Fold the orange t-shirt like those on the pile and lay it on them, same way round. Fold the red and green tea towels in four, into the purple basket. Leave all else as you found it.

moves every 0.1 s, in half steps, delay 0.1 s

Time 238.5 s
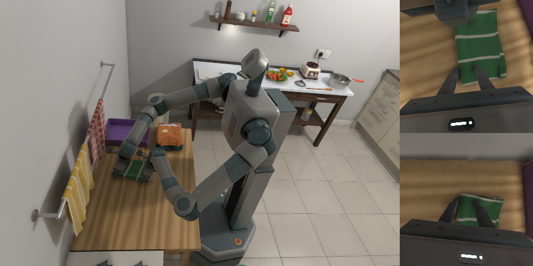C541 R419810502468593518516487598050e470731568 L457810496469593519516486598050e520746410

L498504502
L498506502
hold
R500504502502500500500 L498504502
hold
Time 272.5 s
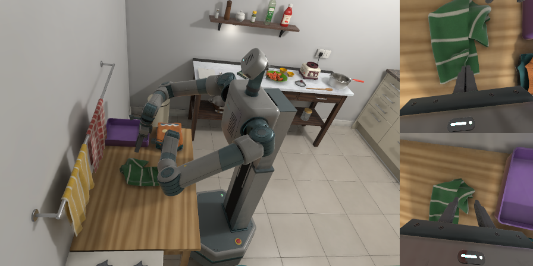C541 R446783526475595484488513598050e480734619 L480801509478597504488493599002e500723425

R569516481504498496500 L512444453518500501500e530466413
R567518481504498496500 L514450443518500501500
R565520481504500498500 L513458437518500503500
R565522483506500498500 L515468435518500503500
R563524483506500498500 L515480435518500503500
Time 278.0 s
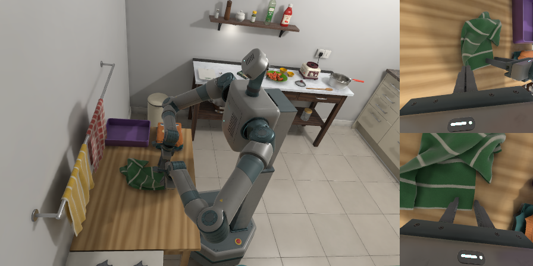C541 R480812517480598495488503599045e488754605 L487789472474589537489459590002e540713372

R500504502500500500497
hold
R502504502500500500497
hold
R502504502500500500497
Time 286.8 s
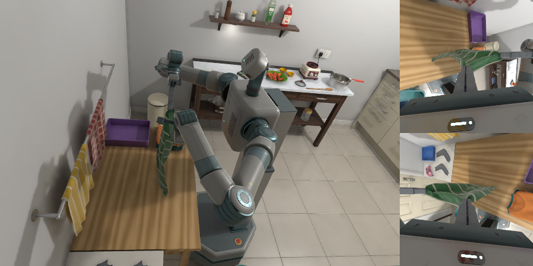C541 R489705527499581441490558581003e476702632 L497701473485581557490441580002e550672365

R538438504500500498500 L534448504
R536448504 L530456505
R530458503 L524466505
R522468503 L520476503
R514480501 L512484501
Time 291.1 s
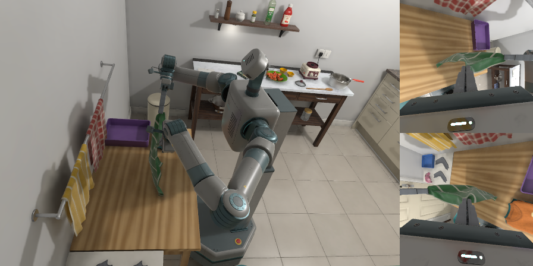C541 R475714526493580440490559580003e480710635 L482714469478580556490442581002e547678365

R432546493500506510500 L432546491498494510500
R432546493500506510500 L431546489498494510500
R434548493500506510500 L434548491498492508500
R436550493500506510500 L436550491496492508500
R438550493500506510500 L436552493496494508500
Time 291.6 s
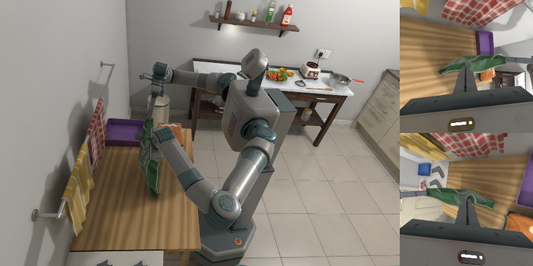C541 R460725525485580442490558581003e482717634 L467724467471580553491442581002e542684368

R438550493500506510500 L436552493496494510500
R438552493500506510500 L438552493498494510500
R440550493498506510500 L438552493498494510500e475526517
R446548492498506508500 L446550492498494508500
R452542494500506506500 L452542494498494506500
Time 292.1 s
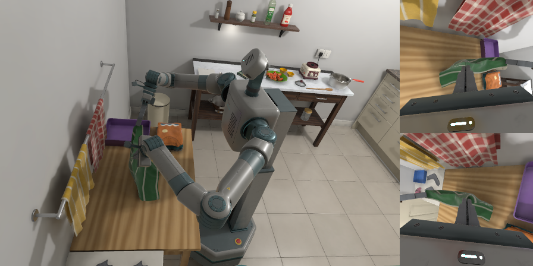C541 R446736523477579443489557582003e483724633 L453736466464579550490443582002e537690371

R462534496500504506500 L462532496498496506500
R474524497 L474524497
R486514499500502504500 L486514499498498504500
hold
hold
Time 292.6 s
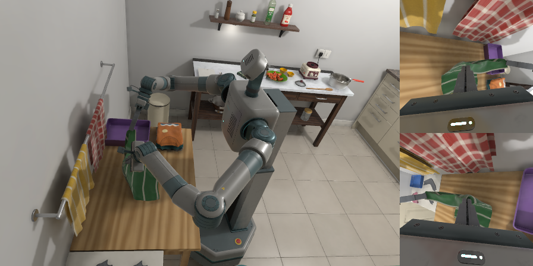C541 R438744522473578443489556582003e484728632 L445744465460578548490444582002e533694373

hold
hold
hold
hold
L502496498
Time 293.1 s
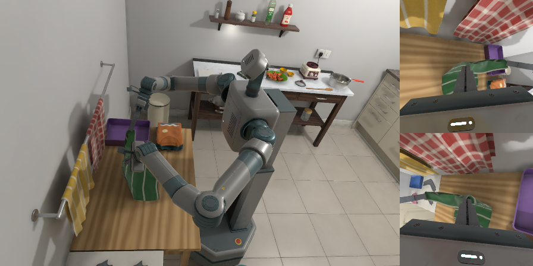C541 R437744522472578444490556582003e484728631 L445744465459578548490444582002e533694373

hold
hold
hold
hold
hold
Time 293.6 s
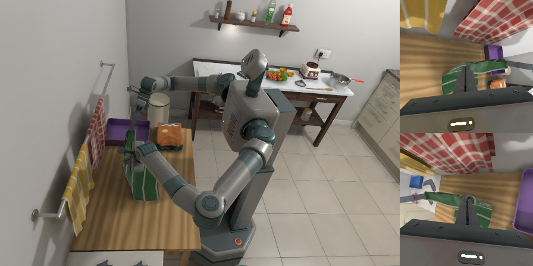C541 R437744522472578444490556582003e484728631 L444744464459578548490444582002e533694373

hold
hold
R492508498 L492510500
R480522497498502502500 L482522499500498502500
R466538496 L466540496
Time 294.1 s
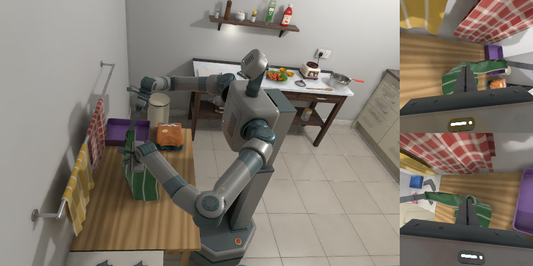C541 R437744522472578444490556582003e484728631 L444744464459578548490444582002e533694373

R456550494498504504500 L456552494500496504500
R450554492498504506500 L450558494500496506500
R448558492500506508500 L448558494500496506500
R450558492 L450558492500496506500
R450558492500504506500 L450558492500496506500e475534527
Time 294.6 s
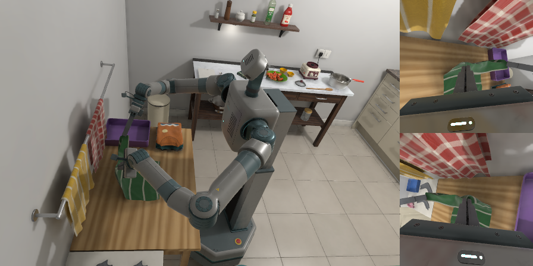C541 R428755520469577444490556582003e485733629 L435755463456577547490444582002e530700377

R450558492e505530474 L450560490498496506500e475530527
R452558494498502504500 L452560492
R458550494498502504500 L458552494498498504500
R466540496498504504500 L466540496500498504500
R480522497 L480522497
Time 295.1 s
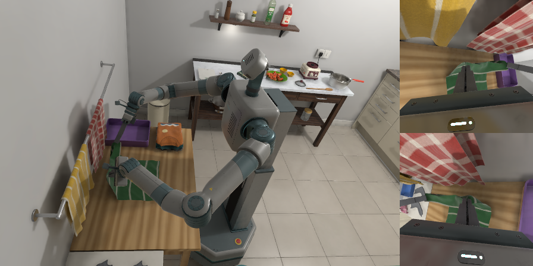C541 R417767519466576444490556582003e486739624 L424768461453576546490444582002e525707382

hold
R500500498500500502500 L500500500
hold
hold
hold
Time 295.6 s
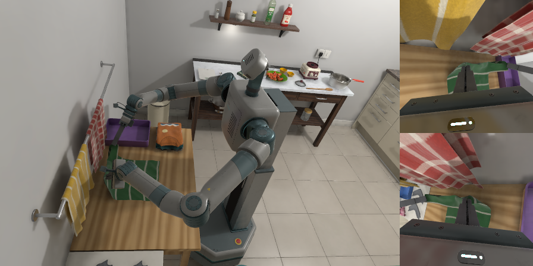C541 R414771518464575444490556582003e486740623 L421771461452575546490444582002e524709383

hold
hold
hold
R504496500
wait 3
R508502502 L508502500
R514508501502500498500 L516508501
R524518503502498498500 L526516501502500498500
R532524505504498498500 L534522502502502498500
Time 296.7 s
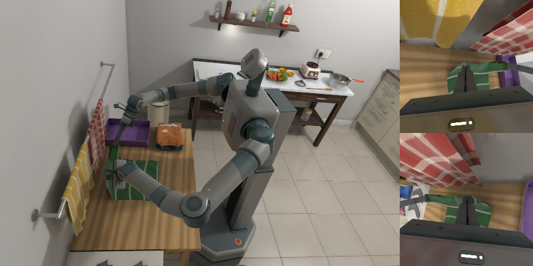C541 R415771518465575445490556582003e487740623 L422772461452575546490444582002e524709383

R542532506504496496500 L542530502504502496500
R548538506504496496500 L548536504504504496500
R552540506506496494500 L554540506504504494500
R556542506506496494500 L554540506506504496500
R556540506508496494500 L556540506506504496500e523518487
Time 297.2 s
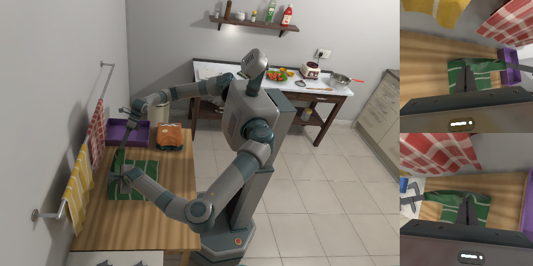C541 R424779519468578446490554584003e490743626 L431779462456576548490442581002e529713380

R558542505508496496500 L556540504506504496500
R558542503508496496500 L556540506506504494500
R556540504508498496500 L556540504506504494500
R556540504510496494500 L556540506508504496500
R556542506510496494500 L556540506508504496500
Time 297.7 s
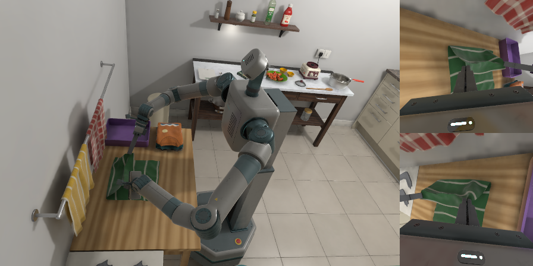C541 R436788520472582450490549586003e493746628 L443788462460575553490439579002e535717377

R558540505510496494500 L556540506508506496500
R560538505510496496500 L556538506508506496500
R560538505512498495500 L556536506508504496500
R560536505512498493500 L560536503506504494500
R560534503512496493500e514520491 L560534505506506494500e526514491
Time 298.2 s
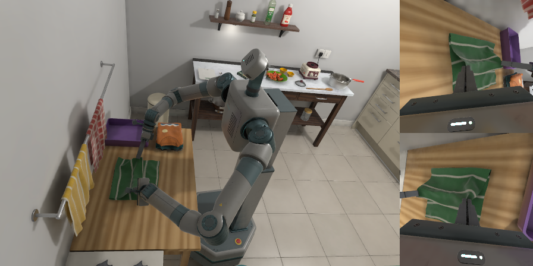C541 R448797521477587456489543590003e496749629 L454797463464573558490435576002e542722374

R564532505512496493500 L562532505506506494500e526512491
R564526507512496493500 L562528507506506496500e528510489
R566520507512498495500 L566524509508506496500
R568516509510498496500 L566516509508504496500
R568514509510498496500 L566514507508504496500
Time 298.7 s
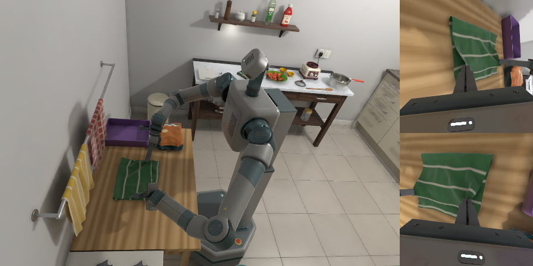C541 R461803522482591463489535593003e499753628 L467803464469572563491432573002e549725372

R560512509508498496500 L562512509
R552510508 L552510508506502500500
R540508506504500500500 L540508508
R530506505 L530506505
R518502503502500500500
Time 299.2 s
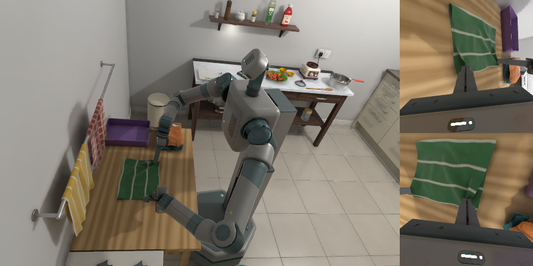C541 R473806524483593467489531594003e501755628 L478806466471569566491429570002e556727369

hold
hold
R502500500 L502498502
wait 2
R502498502
hold
R502498504
hold
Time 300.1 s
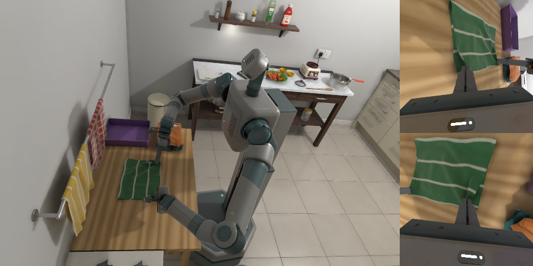C541 R474806524484593468489531594003e502756628 L480806466471569566491429570002e558727368

hold
hold
R502500500500500502519
hold
hold
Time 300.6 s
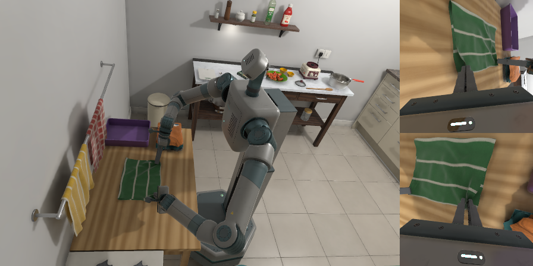C541 R474807524483593468489531594022e502756628 L480806466471569566491429570002e558727368

R502498502500500500500
hold
R500502504504500500500
R500504506508500502500
R499508514514500503500
R497510524518500503500
R496508542520500503500
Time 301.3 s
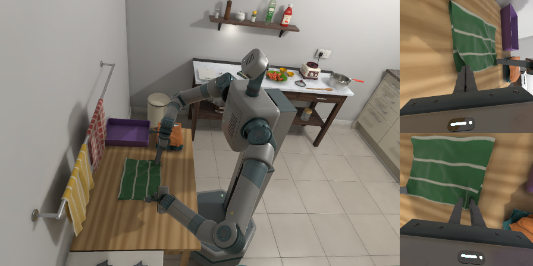C541 R474807525483594471488527596022e501756627 L480806466471569566491429570002e558727368

R496504556518500503500
R493494560516500503500
R490480552514500501500
R488462537512500501500
R485450519510500502500
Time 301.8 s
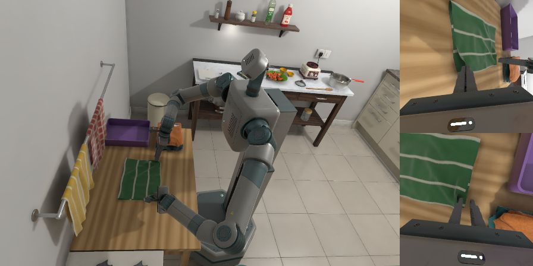C541 R473808535480597484488514598022e500752629 L480806466471569566491429570002e558727368

R480444503508502504500
R476446491506502504500
R473448477506500506500
R471454469506500504500
R473462467504500504500
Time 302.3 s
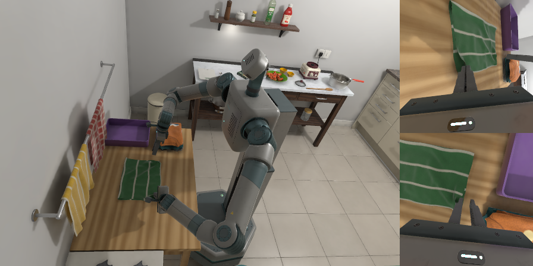C541 R468797536478597490488508599022e493748626 L480807466471569566491429570002e558727368

R479470471504500504500
R489482480e487502471
hold
hold
hold
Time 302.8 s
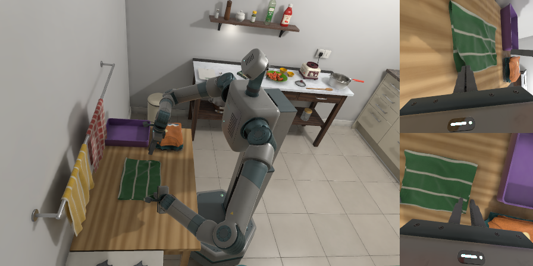C541 R464791530476597492488505599022e488747617 L480806466471569566491429570002e558727368

R494498492500500500528 L502498502500500500533
R483494481 L502498500
R470492465502500502500 L504496490
R462490452 L503494476
R455488440502500504500 L504488466
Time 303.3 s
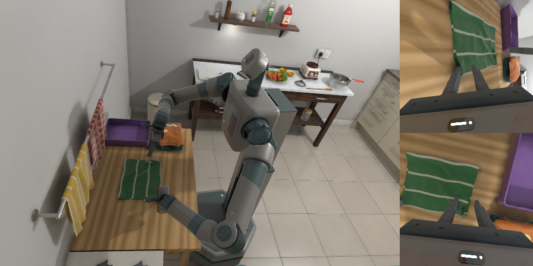C541 R461791528476597493488505599050e486747614 L480806466471569566491429570035e558727368

R453488432502502504500 L506482462496500500500
R453490426502500506500 L507476470488500501500
R455492424502500506500 L505472484480498499500
R457494424502500506500 L502468492472498499500
R461496426502500504500 L500464494470498499500e470466499
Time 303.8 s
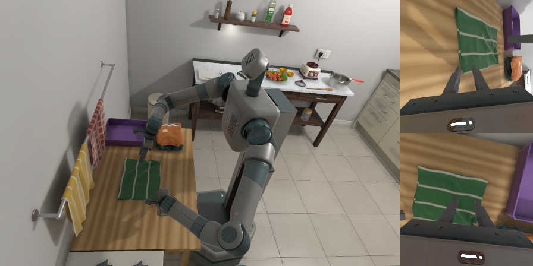C541 R451789513473596495488502599050e480745598 L481803459471573562491433574035e561722365

R465496423502500504500 L500466494470498499500e466470504
R469498423502500504500 L500472494470498499500
R472500421 L500480496470498499500
R474504421502500504500 L500488500470498499500
R476508419 L500492504470498501500
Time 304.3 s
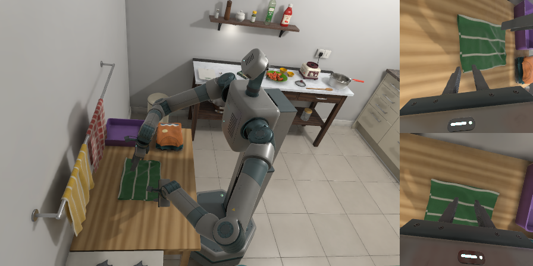C541 R443789496471596497488499599050e476742580 L481797457471585544489451587035e555717366

R476510417 L500494510470498501500
R480516417500500502500 L501494516470500501500
R482516417 L499494522470500501500
R484516419500500504500 L499496526468498501500
R489516426 L499498530470498501500
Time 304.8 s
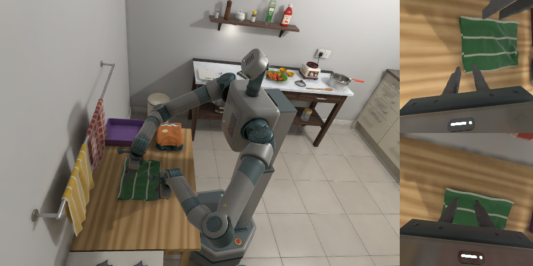C541 R438792478471596499488498599050e476740561 L480796459470592525489471595035e544718371

R493514440 L499496532470498501500
R496510456500500502500 L497496530474500501500
R499504474 L499496528478500501500
L501498522484500501500
L503498514
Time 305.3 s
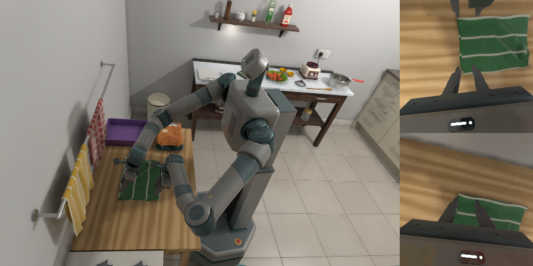C541 R436796465469595500489497599050e478738548 L480796465469595505488490599035e529720382

hold
hold
hold
hold
L500498504
L500500506e492494504
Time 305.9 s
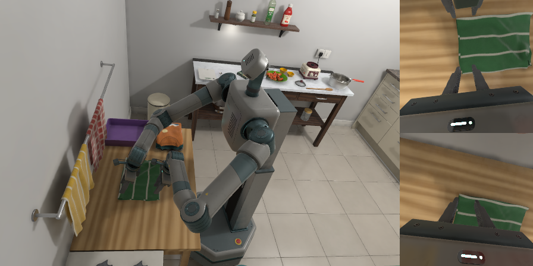C541 R436796465469595499489497599050e478738548 L480796466469595502488494599035e526721385

Le492492504
hold
hold
hold
R502510498500502500506 L502510500498502500521
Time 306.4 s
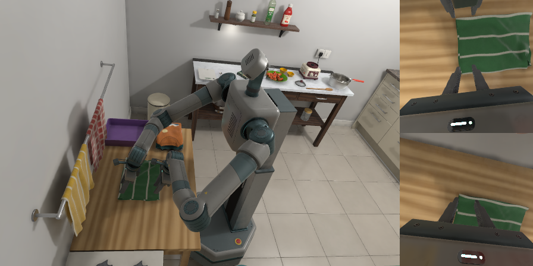C541 R436796465469595499489497599050e478738548 L480796467469595502488494599035e526720386

R500524496500504500500 L502524498496504498500
R500536492500506500500 L500536498494506498500
R498542494500506500500 L498542498494506500500
R496544496 L496544500494506500500
R492544498 L496544500
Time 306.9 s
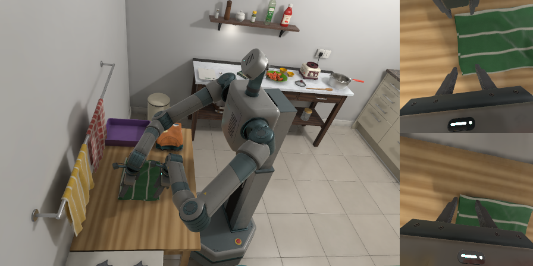C541 R435802463469595501492497600056e480739545 L479802466469595500491497600056e525722387

R490540502500502500500 L492540500
R490534502 L490536500
R492522502 L492524502
hold
hold
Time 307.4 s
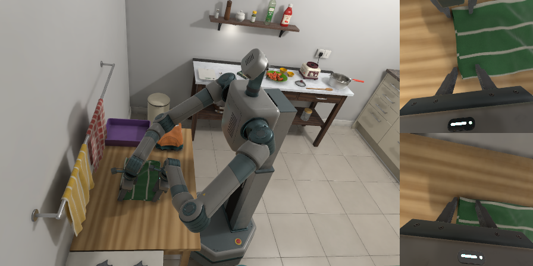C541 R433810463469595501493496600056e482742543 L477810466469595499492499600056e526727389

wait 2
R502500504 L500500502
R500502502 L500502502
R500506502 L500504502
R500506502 L500504502
R500506502 L500506502
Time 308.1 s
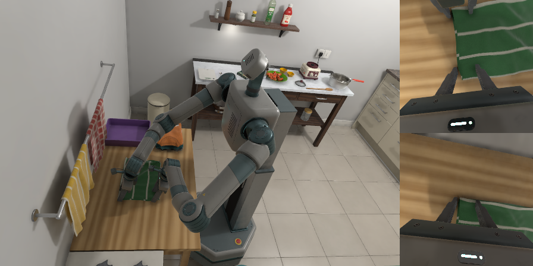C541 R433811463469595501493497600056e482742543 L477811466469595499492498600056e526727389

R500506502 L498506502
R500504502498500500500 L498506502
hold
L500506500
R500506502
